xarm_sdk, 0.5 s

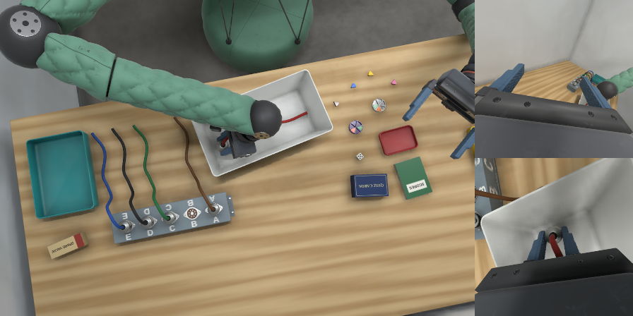R 662 -381 46, 0 -49 -87, -99 10 -5, 30. L 826 14 344, 51 -86 -7, -86 -51 3, 110. Camera 821 -398 1105, -11 4 -99, 34 94 0
right.set_servo_cartesian([662.5, -381.1, 46.2, -176.4, -29.2, -97.7])
right.set_gripper_position(235)
left.set_servo_cartesian([825.9, 13.5, 343.5, 156.8, -85.4, -35.8])
left.set_gripper_position(850)

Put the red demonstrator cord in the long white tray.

right.set_servo_cartesian([662.6, -380.7, 42.8, -175.9, -29.8, -97.9])
right.set_gripper_position(374)
left.set_servo_cartesian([825.6, 13.7, 344.1, 156.6, -85.5, -35.6])
